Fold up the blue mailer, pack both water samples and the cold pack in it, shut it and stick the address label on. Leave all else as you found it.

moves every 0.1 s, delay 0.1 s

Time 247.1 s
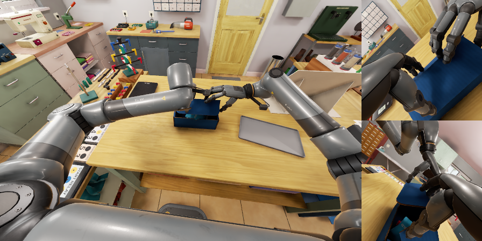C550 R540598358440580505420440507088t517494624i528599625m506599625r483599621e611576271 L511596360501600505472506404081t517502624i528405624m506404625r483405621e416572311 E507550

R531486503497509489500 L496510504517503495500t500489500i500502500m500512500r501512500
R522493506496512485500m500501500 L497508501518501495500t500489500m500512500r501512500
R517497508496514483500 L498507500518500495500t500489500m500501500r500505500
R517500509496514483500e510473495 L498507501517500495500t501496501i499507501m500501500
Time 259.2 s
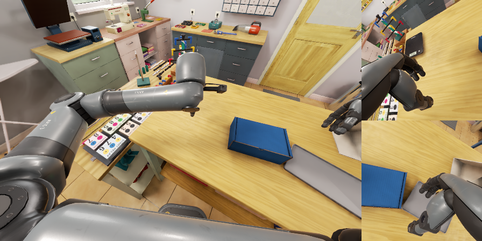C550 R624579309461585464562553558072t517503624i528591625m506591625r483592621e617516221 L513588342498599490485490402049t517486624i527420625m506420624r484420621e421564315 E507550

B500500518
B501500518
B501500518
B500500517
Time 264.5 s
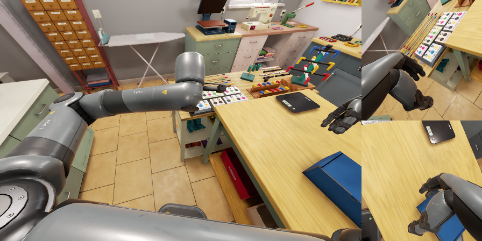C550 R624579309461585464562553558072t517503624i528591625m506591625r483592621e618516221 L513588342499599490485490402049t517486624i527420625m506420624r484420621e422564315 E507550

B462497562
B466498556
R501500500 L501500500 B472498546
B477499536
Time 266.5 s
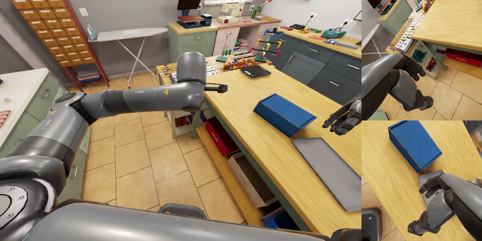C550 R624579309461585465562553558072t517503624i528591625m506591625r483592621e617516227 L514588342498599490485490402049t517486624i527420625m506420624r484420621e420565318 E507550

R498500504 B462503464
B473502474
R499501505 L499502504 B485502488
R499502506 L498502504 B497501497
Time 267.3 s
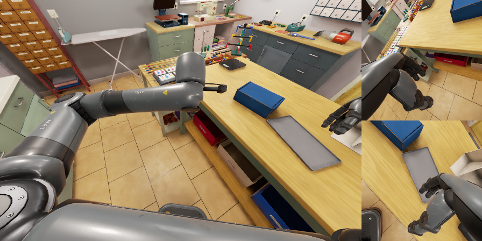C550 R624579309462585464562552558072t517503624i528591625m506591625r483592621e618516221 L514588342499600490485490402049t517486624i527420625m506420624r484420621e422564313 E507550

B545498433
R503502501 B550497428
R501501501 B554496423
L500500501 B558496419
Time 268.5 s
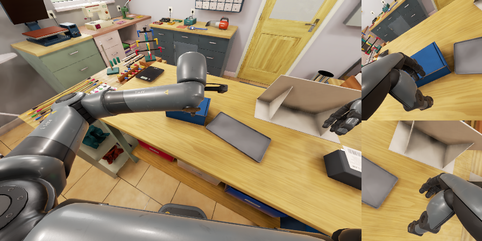C550 R624579308461585464562553558072t517503624i528591625m506591625r483592621e617516220 L514588341498599490485490402049t517486624i527420625m506420624r484420621e422564315 E507550

R498499500 L498499499 B508499492
R497498499
L497498497
R499499498 L498499498
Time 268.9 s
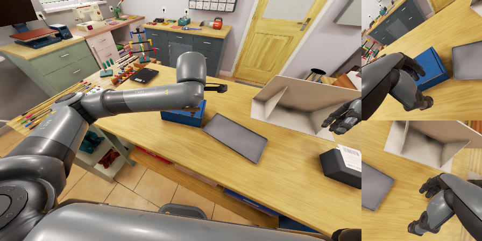C550 R624579309461585464562553558072t517503624i528591625m506591625r483592621e617516221 L514588342498599490485490402049t517486624i527420625m506420624r484420621e422564316 E507550

hold
hold
hold
hold
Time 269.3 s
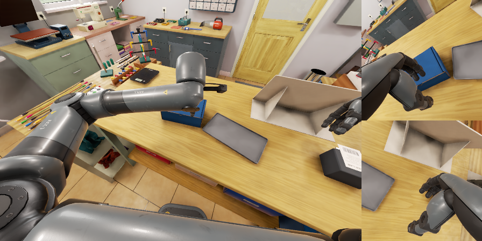C550 R624579309461585464562553558072t517503624i528591625m506591625r483592621e617516220 L513588342498599490485490402049t517486624i527420625m506420624r484420621e422564315 E507550

hold
hold
B500500500 E499500
E483500
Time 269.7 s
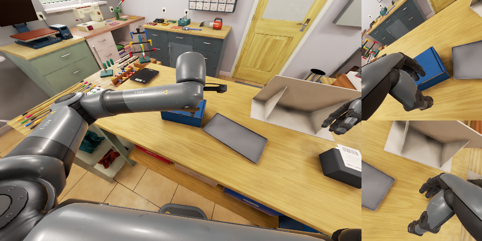C550 R624579309461585464562553558072t517503624i528591625m506591625r483592621e617516221 L513588342498599490485490402049t517486624i527420625m506420624r484420621e422564315 E506550

E455500
E421499
E396499
E388499
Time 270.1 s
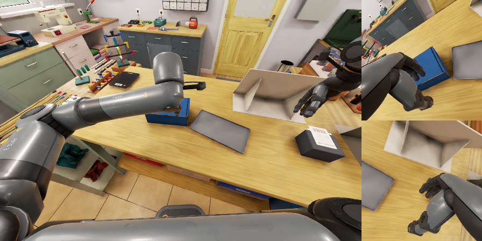C550 R605579333470585457549553570072t517503624i528591625m506591625r483592621e617516245 L490588342501599490506490401049t517486624i527420625m506420624r484420621e406565298 E495550

E400499
E431500
hold
hold
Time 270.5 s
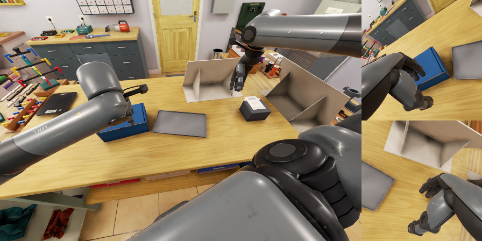C550 R557579367489585449518553583072t517503624i528591625m506591625r483592621e602516290 L448588330504599491544490411049t517486624i527420625m506420624r484420621e388565257 E472550

hold
hold
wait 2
R514509512500497500500
R529517524500493500500
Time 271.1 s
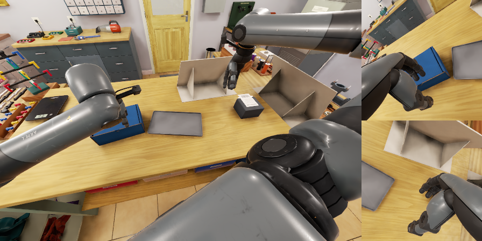C550 R554580369490585448515553584072t517503624i528591625m506591625r483592621e601517294 L445588329505599491546490412049t517486624i527420625m506420624r484420621e387565254 E470550

R535521530499492500500
R535522531500492500500
R534522529500492500500
R534520528500492500500
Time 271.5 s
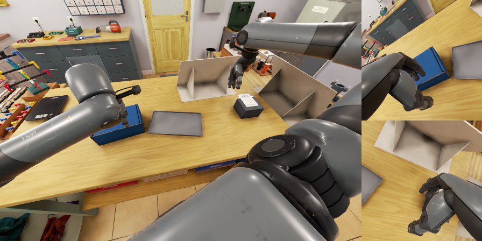C550 R569589381496585447505553585072t517503624i528591625m506591625r483592621e600525301 L445588329505599491546490412049t517486624i527420625m506420624r484420621e387565253 E470550

R534520528500491500500
R534521528501491499500
R534521529501492499500
R534520530501492500500
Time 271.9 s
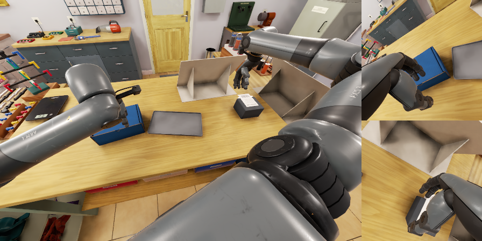C550 R582597392502585447495553585072t517502624i528591625m506591625r483592621e599534309 L445588329505599491546490412049t517486624i527420625m506420624r484420621e387565254 E470550

R533520529500492500500
R531519526500493499500
R519513516500495499500
R506504506
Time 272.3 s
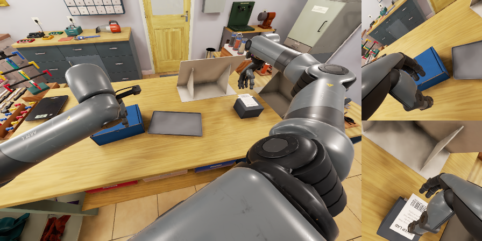C550 R597606405508585447486553583072t517502624i528591625m506591625r483592621e590548321 L445588329505599491546490412049t517486624i527420625m506420624r484420621e387565253 E470550

hold
R500497499501500500500
hold
Rt500498500i500502500m500496499r500499500
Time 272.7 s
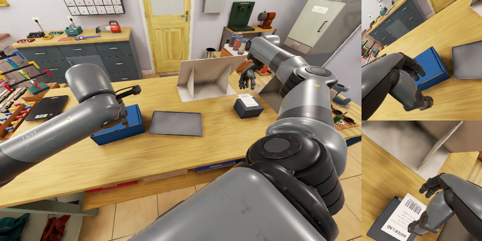C550 R599607406510585448484553583072t517502624i528591625m506591625r483592621e588550323 L445588329505599491546490412049t517486624i527420625m506420624r484420621e387565254 E470550

R499501501t500494500i501506500m500482492r501486498
Rt500489499i501511500m500460474r503460483
Rt500487498i501511499m500459460r504452459
Ri501507499m500474461r502466452
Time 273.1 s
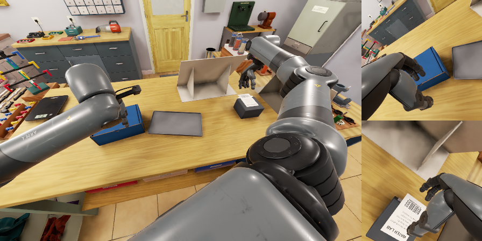C550 R599607406510585448484553583070t517495623i529601625m506560608r486563612e588550323 L445588329505599491546490412049t517486624i527420625m506420624r484420621e387565253 E470550

Rm500491476r500487467
Rm500499491
Rt500499500m500499497r500500494
hold
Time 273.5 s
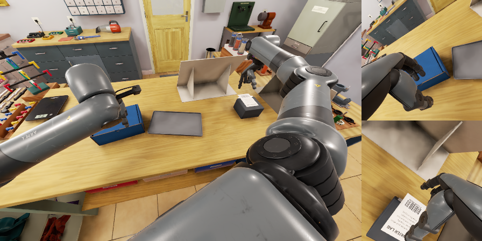C550 R598607406510585448484553583071t517487622i529605624m506544576r487540570e588550323 L445588329505599491546490412049t517486624i527420625m506420624r484420621e387565253 E470550

hold
Rm500500499
hold
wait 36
R500503500t500509502i500497501
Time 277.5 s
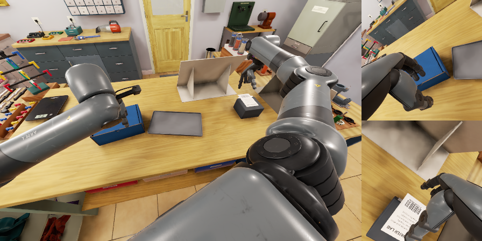C550 R599607406510585448484553583071t517487622i529605624m506544575r487540567e588550323 L445588329505599491546490412049t517486624i527420625m506420624r484420621e387565254 E470550

R501507501t500515502i499492501
R502509502t500517501i499489501
R502509503t500512500i499488500
R501509503500501500500t500511500i499489500
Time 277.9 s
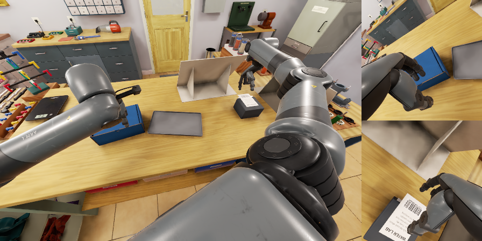C550 R599610407510585448484553583048t517504624i528593625m506544575r487540567e586552324 L445588329505599491546490412049t517486624i527420625m506420624r484420621e387565253 E470550

R501508502t500512500i499488500
R501508502i499488500
R502509502i499489500
R501511501i499490500
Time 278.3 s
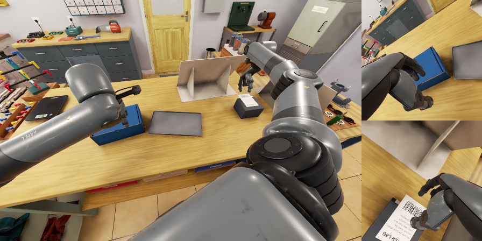C550 R600614408509585448485553583029t517516624i526579625m506544575r487540567e583554326 L445588329505599491546490412049t517486624i527420625m506420624r484420621e387565254 E470550

R500512500i500495500
R501512500t500501500i500497500
R501512499t500503500
R501510496t499500500i500499500
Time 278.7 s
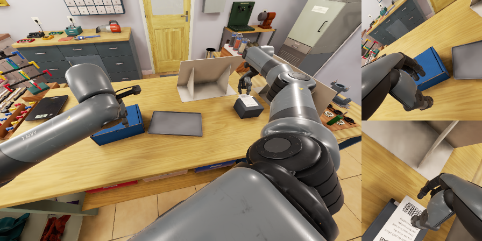C550 R600619408509585448485553583025t517517624i526573625m506544575r487540567e582556327 L445588329505599491546490412049t517486624i527420625m506420624r484420621e387565254 E470550

R501506492t500505499i500493499m500500499r500500499
R502502489t500502500i500499500m500501500
R502500488t500504499i500497499m500500499
R501499492t500500501i500503500m500500501
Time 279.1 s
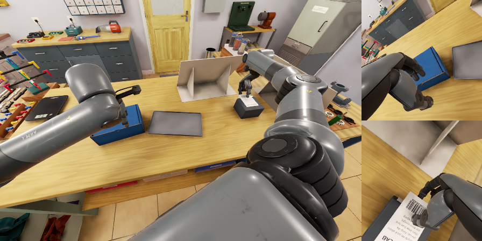C550 R600621404509585448485553583020t517520623i526570625m506544574r487540566e589555322 L445588329505599491546490412049t517486624i527420625m506420624r484420621e387565254 E470550

hold
R499500500r500500501
hold
hold
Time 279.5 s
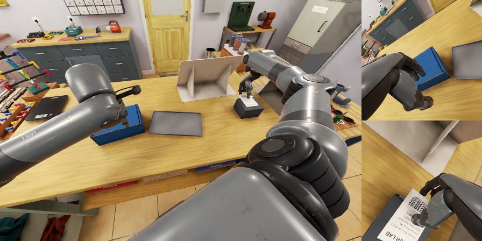C550 R601621403509585448485553583021t517520624i526572625m506544575r487540567e590554321 L445588329505599491546490412049t517486624i527420625m506420624r484420621e387565253 E470550

R501499500t500505499i500498500
R500498501t500507499i500496500
hold
R499499501t500504500i500496500
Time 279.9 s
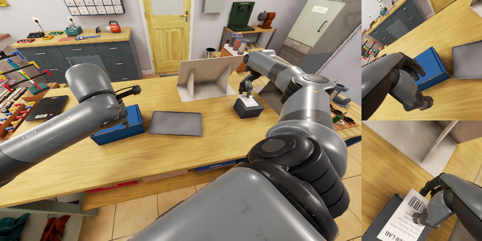C550 R601621404509585448485553584015t517525623i526569625m506544575r487540567e590554321 L445588329505599491546490412049t517486624i527420625m506420624r484420621e387565254 E470550

R500498501t500503500i500496500
Rt500503500i500496500
R500498501t500503500i500496500
Rt500503500i500496500
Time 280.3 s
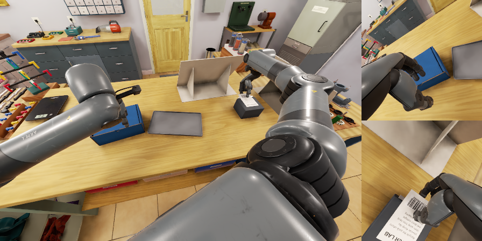C550 R601620404509585448485553583009t517529623i525565625m506544575r487540567e589554321 L445588329505599491546490412049t517486624i527420625m506420624r484420621e387565254 E470550

R499498501t500503500i500496500
R500498501t500504500i500496500
R500498501i500496500
R500498501t500504500i500496500
